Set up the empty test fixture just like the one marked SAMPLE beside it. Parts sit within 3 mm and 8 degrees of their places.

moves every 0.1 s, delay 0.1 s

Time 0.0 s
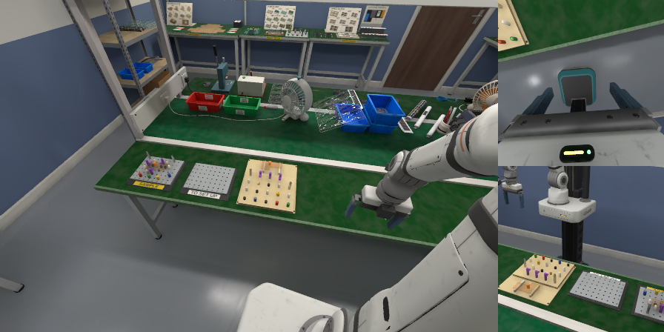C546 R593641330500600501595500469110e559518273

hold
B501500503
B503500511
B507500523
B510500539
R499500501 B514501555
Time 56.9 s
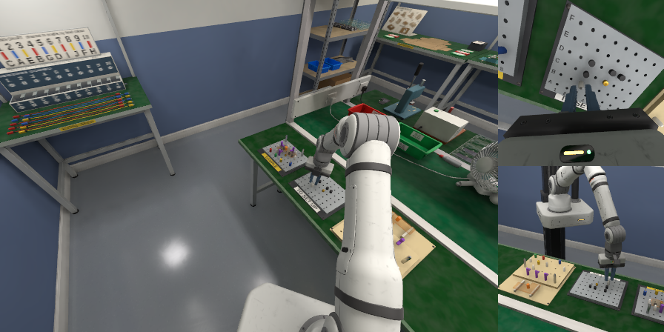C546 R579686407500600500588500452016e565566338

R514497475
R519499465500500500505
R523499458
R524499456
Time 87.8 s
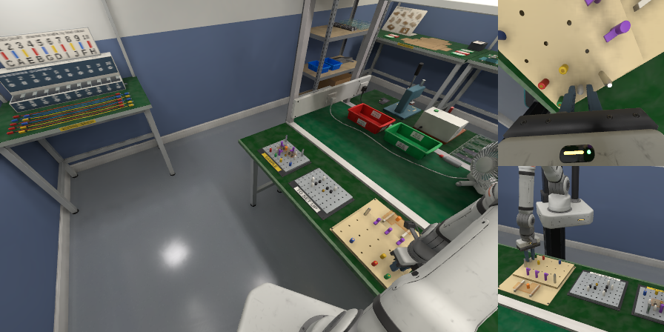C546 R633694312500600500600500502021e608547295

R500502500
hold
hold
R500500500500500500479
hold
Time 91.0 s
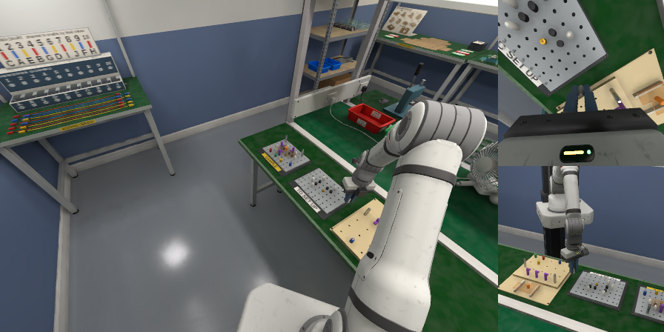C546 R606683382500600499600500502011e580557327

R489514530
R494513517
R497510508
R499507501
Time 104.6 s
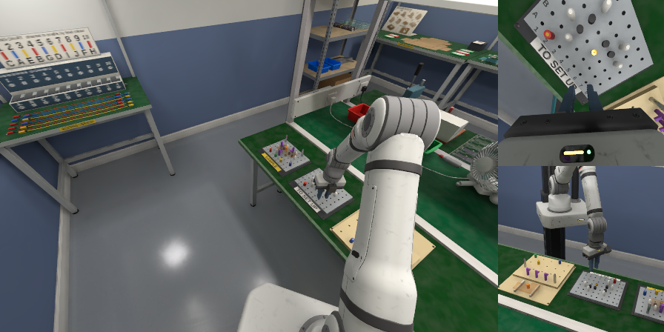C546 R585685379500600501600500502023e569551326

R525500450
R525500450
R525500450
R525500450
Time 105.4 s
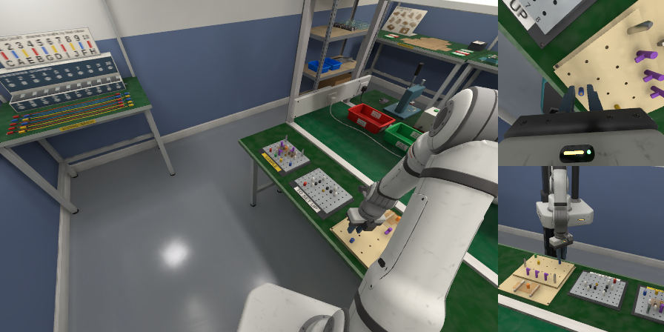C546 R606685338500600501600500502023e585541308

R525500450
R525500450
R525500451
R524502454
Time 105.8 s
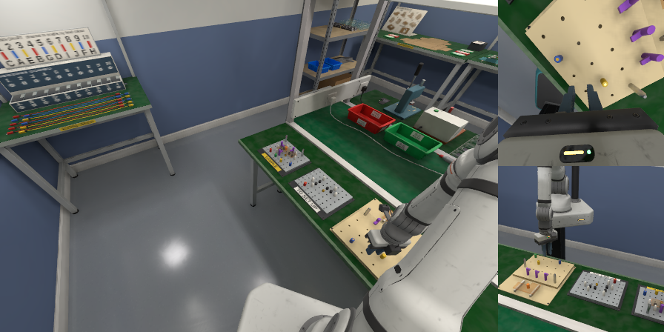C546 R616685318500600501600500502023e594538297

R520504462
R514507471
R508508483
R504507492
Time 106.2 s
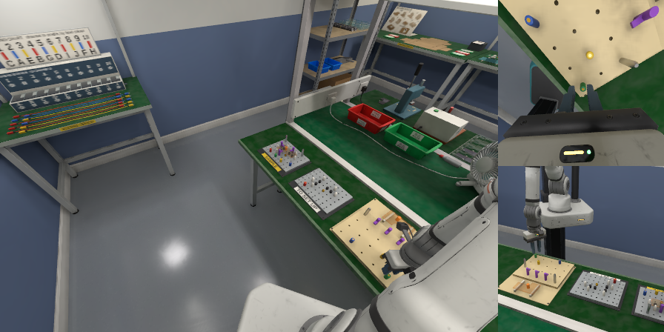C546 R622687306500600500600500501023e601539291

R502505498
R500503500500500500500
hold
hold
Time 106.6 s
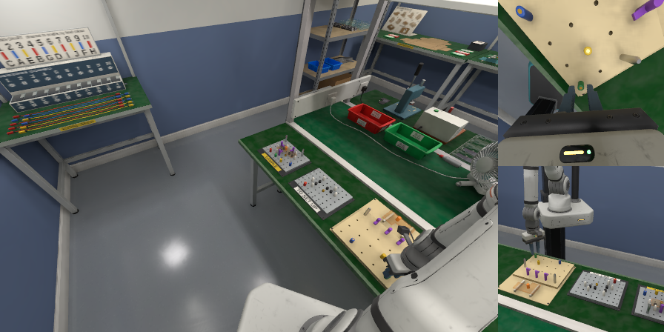C546 R622689305500600500600500502023e602541291

hold
R500503501
R500506501
R500509501
R500510500
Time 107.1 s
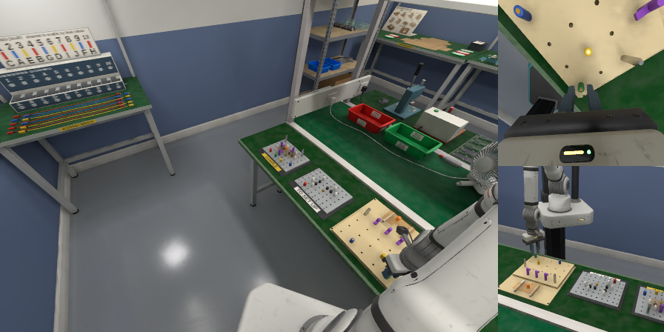C546 R622691306500600500600500502023e603542293

R500509500
R500506500
R500503500
hold
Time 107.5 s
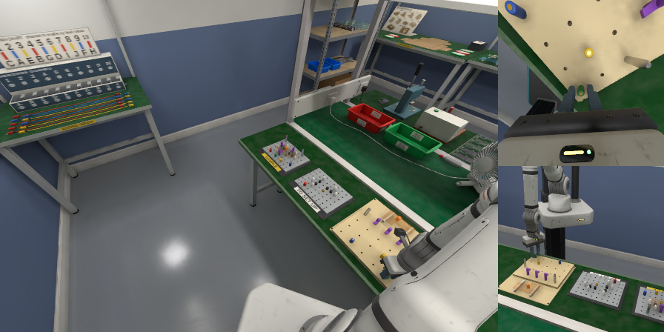C546 R622694306500600500600500502023e605545294

hold
R500499500500500500484
hold
hold
hold
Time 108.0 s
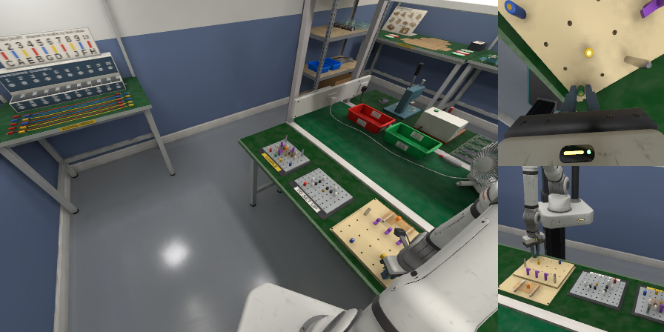C546 R622694306500600500600500502014e605544294

hold
hold
R500497500
R500494500
R500488500
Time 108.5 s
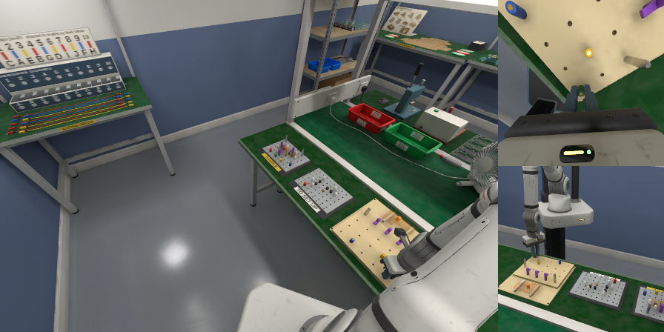C546 R622693306500600500600500502013e604544293

R499484501
R496482507
R493482514
R488484526
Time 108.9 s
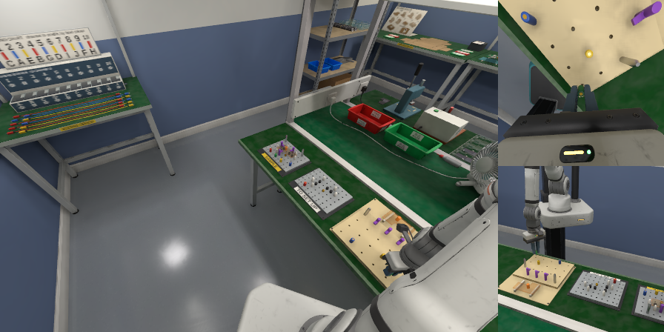C546 R621686308500600500600500502013e599539292

R483487536
R478493543
R477497546
R477500547
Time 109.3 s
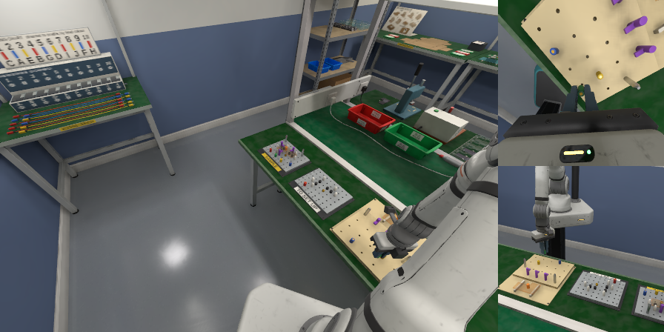C546 R613683324500600500600500502013e590537299

R477500547
R476500547
R476500547
R477500547
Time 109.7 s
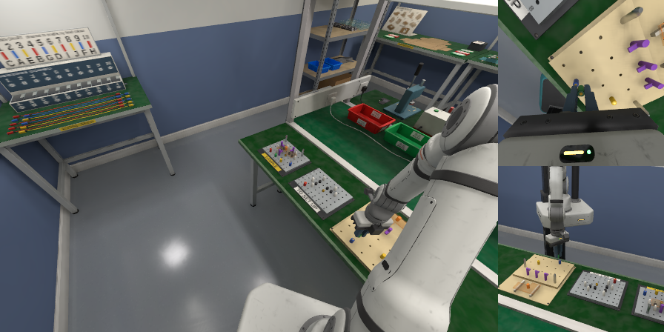C546 R603683344500600500600500502013e582540309

R477500547
R477500547500500500500
R477499548
R477500547
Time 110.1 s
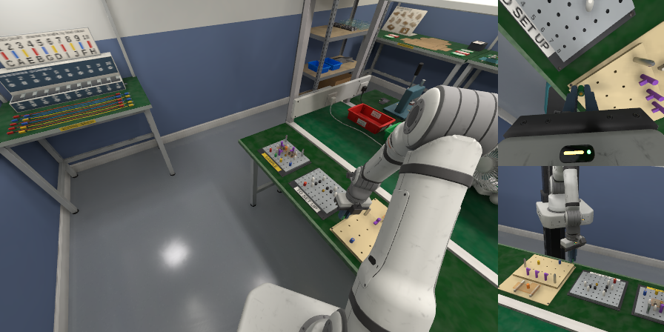C546 R594682363500600500600500501013e575545318

R477500547
R477501547
R477501547
R477504546
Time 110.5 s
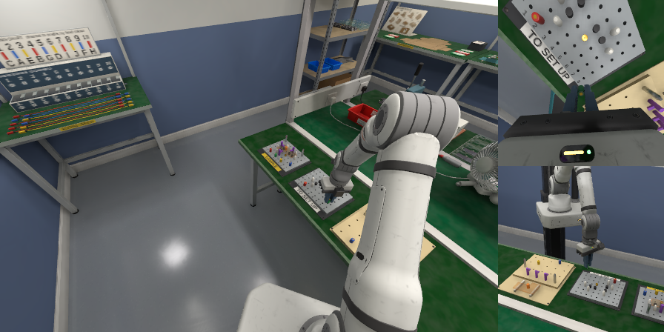C546 R585683382500600500600500502013e568551326

R478507544
R482511536
R487512527
R492512515
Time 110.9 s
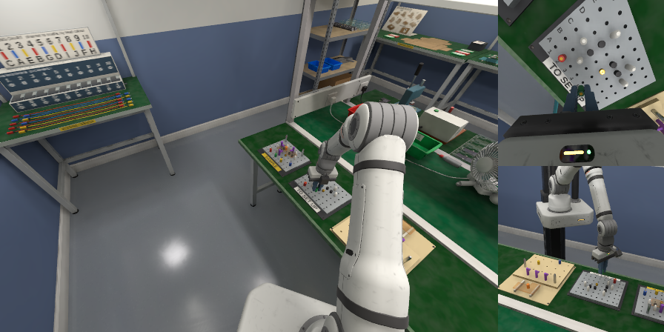C546 R577687396500600500600500502013e564560334

R496510507
R499506502
R500503501
hold
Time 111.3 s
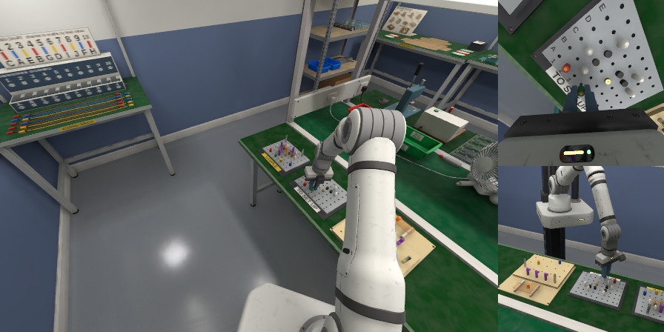C546 R576689399500600500600500502013e564563336

hold
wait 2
R500501500
R500502500
R500504500
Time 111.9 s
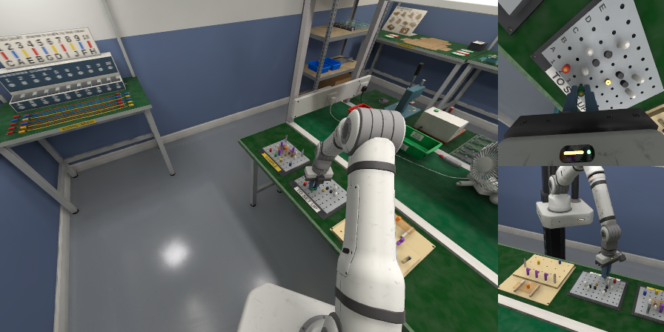C546 R576690399500600500600500502013e564564337

R500505500
R500505500
R500505500
R500505500
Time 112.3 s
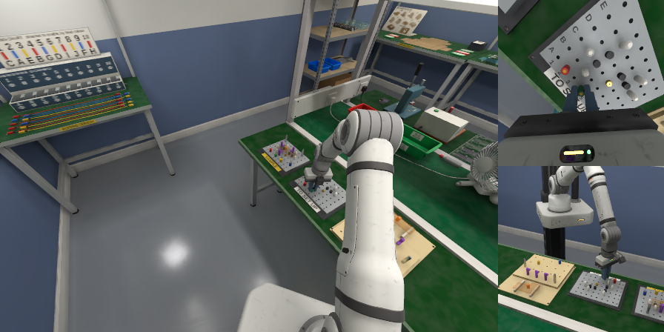C546 R576692399500600500600500502013e564565337

R500506500
hold
hold
hold
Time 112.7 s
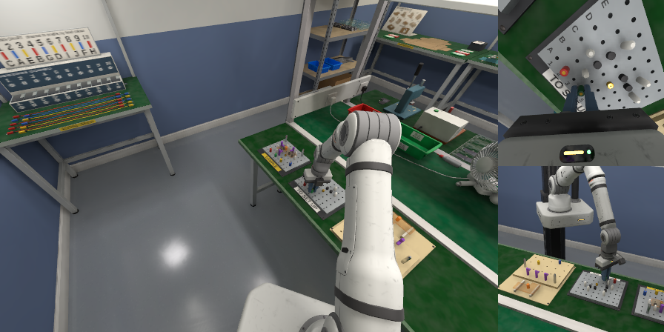C546 R576694399500600500600500502013e564566338

R500500499500500500510
R500500499500500500505
hold
hold
R500500500
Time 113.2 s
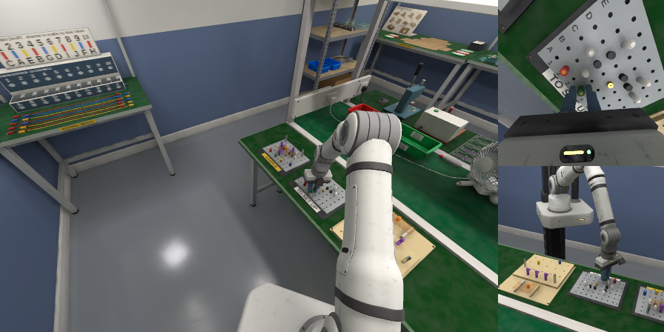C546 R576694399500600500600500502018e564566338

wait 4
R500497500
R500493500
R500487500
R501482498
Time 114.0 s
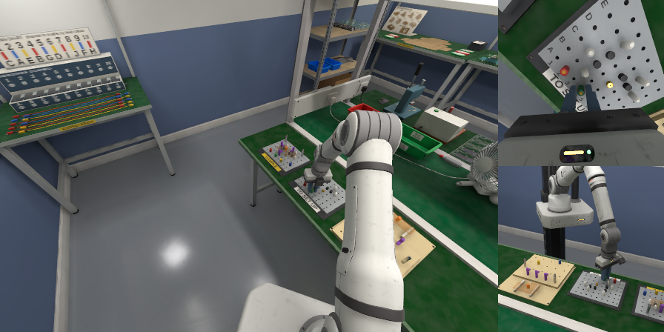C546 R576692399500600500600500502018e564564337

R503476492
R507472483
R513471471
R518471460500500500505
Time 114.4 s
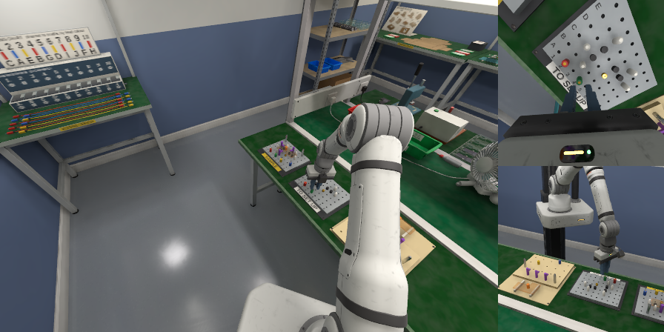C546 R578682394500600500600500502018e565555330

R521474452
R522478448
R522487447
R523496447
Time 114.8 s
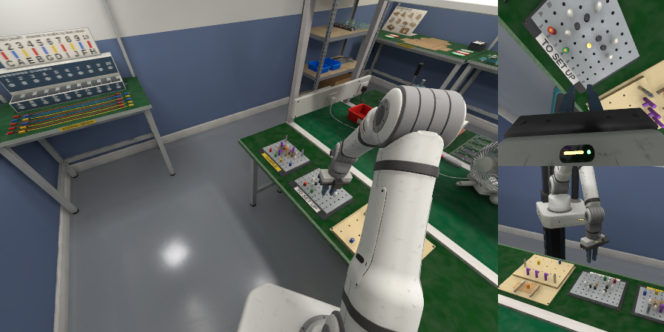C546 R586673375500600501600500502023e569541317

R523507447
R523516447
R522522448
R521524451
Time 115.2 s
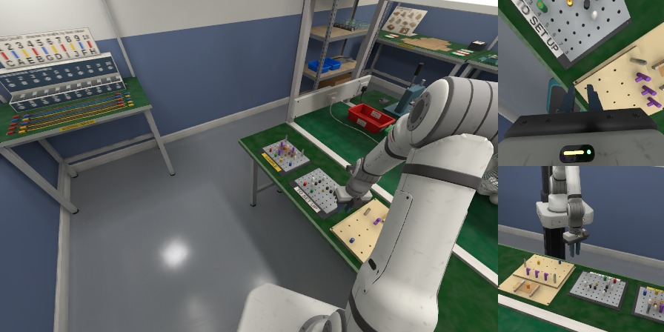C546 R596676354500600501600500502023e576538310

R517523459
R513522469
R507518483
R503514492
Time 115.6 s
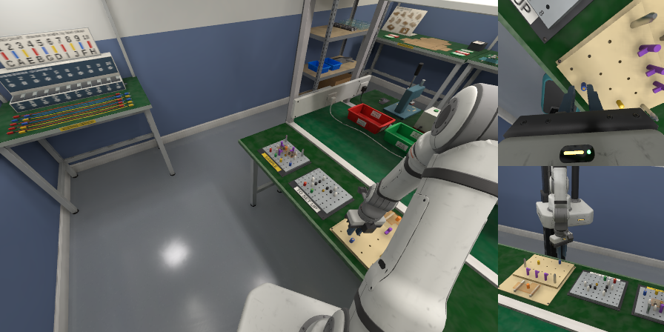C546 R602685340500600501600500502023e582540309

R501508498
R501504500
hold
R500500500
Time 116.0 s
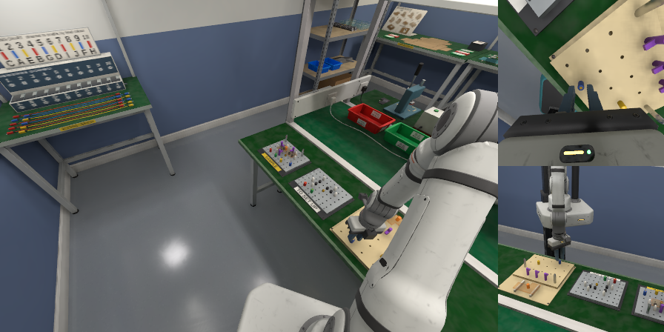C546 R603689338500600500600500502023e585543311

hold
hold
R500503500
R499506500
R499509500
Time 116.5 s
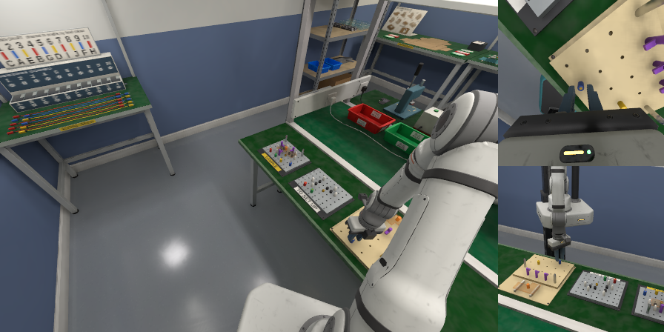C546 R603690338500600500600500502023e585544312

R500510500
R500509500
R500506500
R500503500
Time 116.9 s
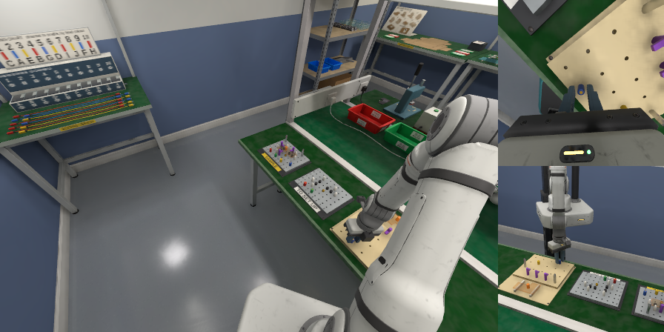C546 R603693338500600500600500502023e586546313

hold
hold
R500499500500500500484
hold
hold
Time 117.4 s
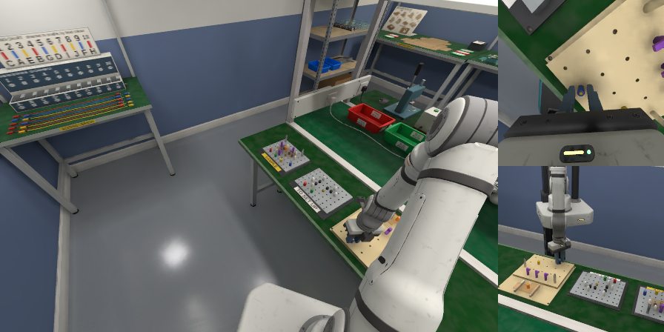C546 R603694338500600500600500502017e587547314

hold
hold
hold
R500497500
R500494500
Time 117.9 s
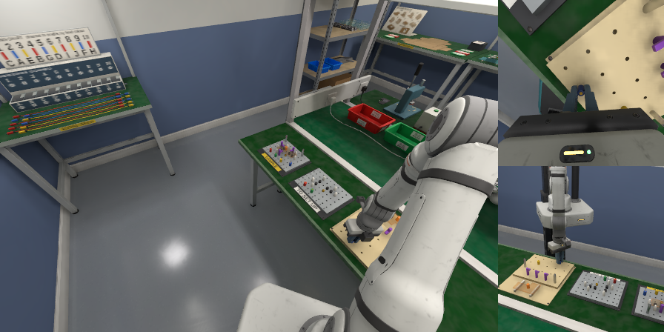C546 R603693338500600500600500502013e587546314

R500489500
R499486501
R498484508
R497486518
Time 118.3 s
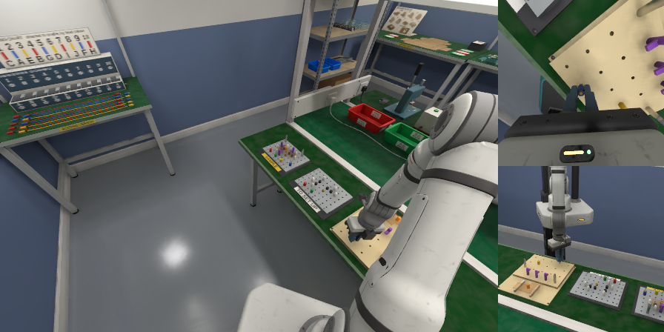C546 R602688339500600500600500502013e584543311

R495490532
R492495543
R490498552
R489500556
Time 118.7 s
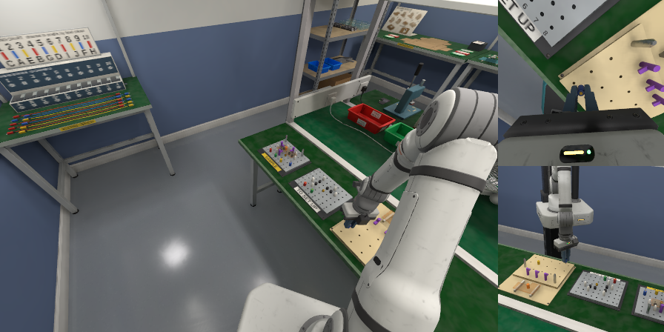C546 R599686355500600500600500502013e579545316

R489501556
R490503553
R492505544
R494507533
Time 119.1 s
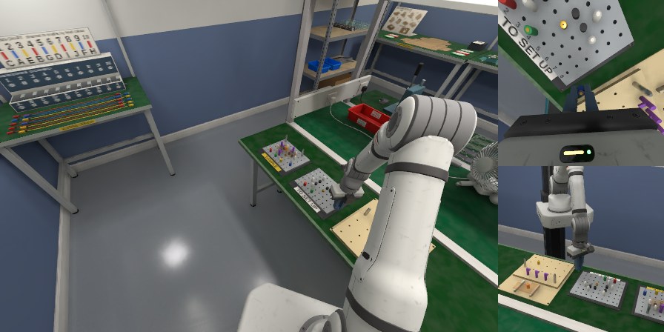C546 R595687376500600500600500502013e575553325

R496508519
R498507508
R499505502
R500502500
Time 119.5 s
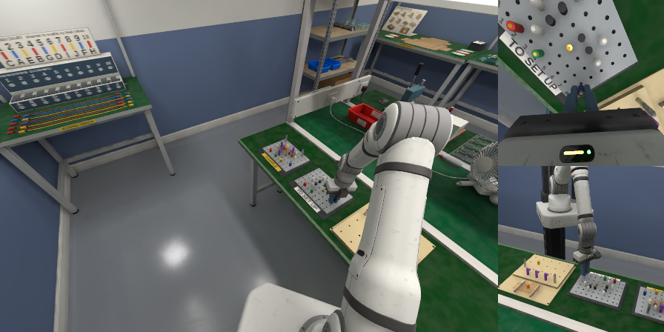C546 R594690381500600500600500502013e575556329

R500501500
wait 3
R500500500
R501501500
R501503500
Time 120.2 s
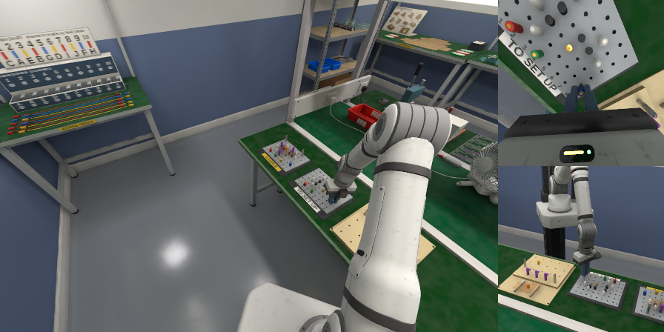C546 R594690381500600500600500502013e575557329

R501504500
R500505500
R500506500
R500506500
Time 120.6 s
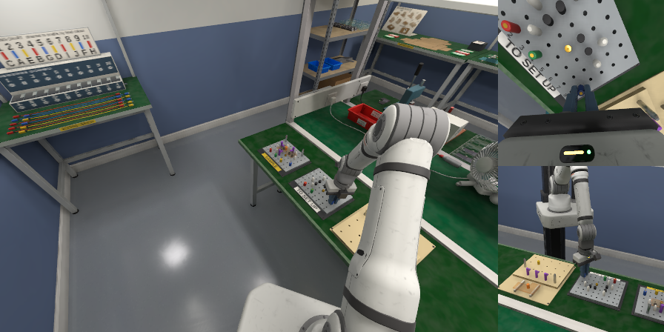C546 R595692381500600500600500502013e576558330

R500506500
R500504500
hold
hold
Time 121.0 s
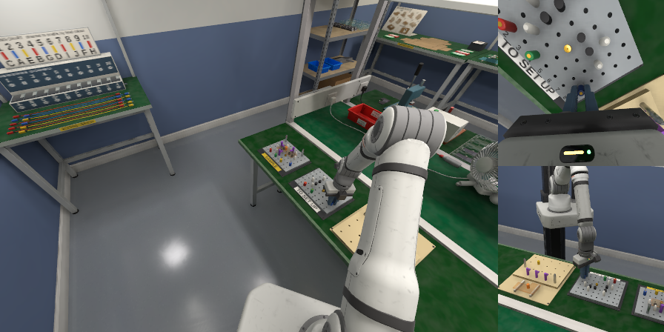C546 R595694381500600500600500502013e576559331

R500501500500500500510
R500501500500500500505
hold
hold
hold
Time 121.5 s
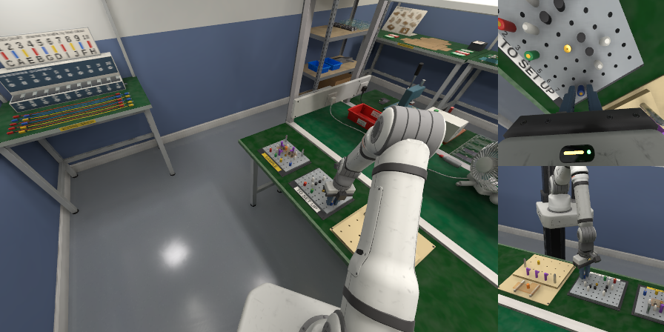C546 R595694381500600500600500502018e576559330

hold
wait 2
R500496500
R500493500
R500487499
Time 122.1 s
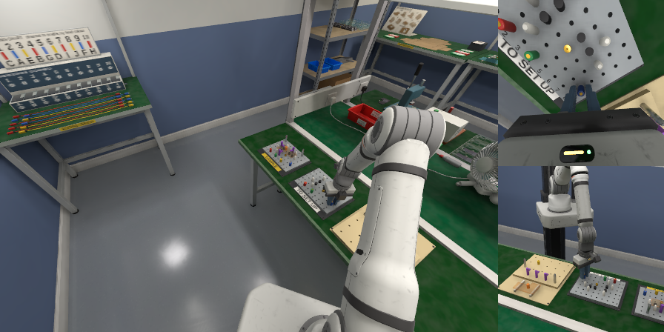C546 R595693381500600500600500502018e576559330

R501482498
R504476492
R508473484
R515471472
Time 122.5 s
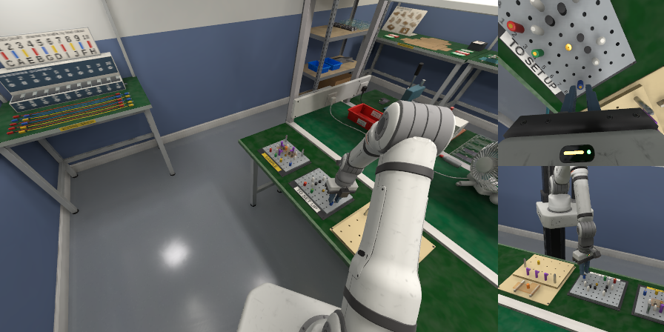C546 R595687380500600500600500502018e575554327

R521471462500500500505
R525474454
R527478450
R528487450
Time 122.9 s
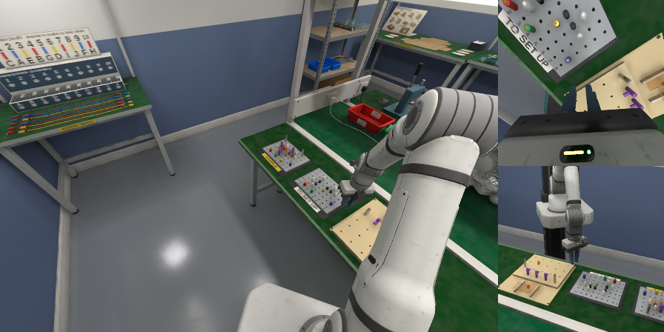C546 R604675364500600501600500502023e579541311

R528496450
R527508450
R527516450
R527522451
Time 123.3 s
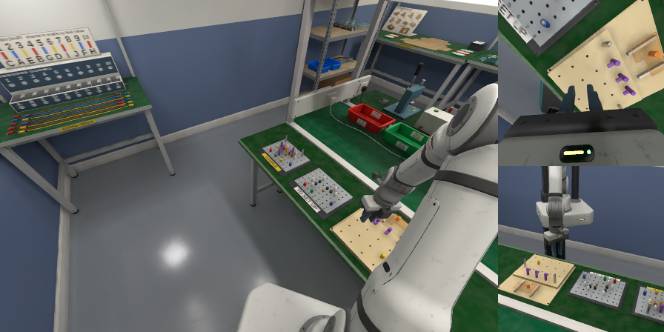C546 R615674343500600501600500502023e586537302

R526524453
R521523461
R515522470
R509518484
